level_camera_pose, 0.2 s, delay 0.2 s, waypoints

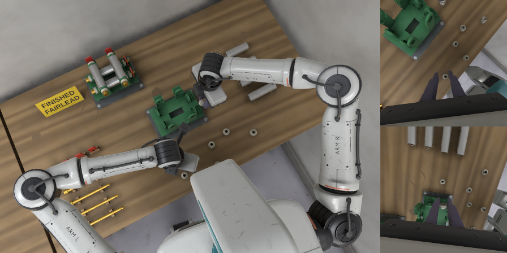R 44 1021 341, -4 100 -2, 46 0 -89, 23. L -29 1042 132, 13 99 3, 96 -12 -26, 32. Base. Camera 1128, 0 97 24, 100 1 0
R511755335496600498546500411023 L493760283513599503596488474032 B500500500

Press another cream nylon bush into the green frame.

R509765334500600500546500411000 L494771275500600500593500464032 B500500501
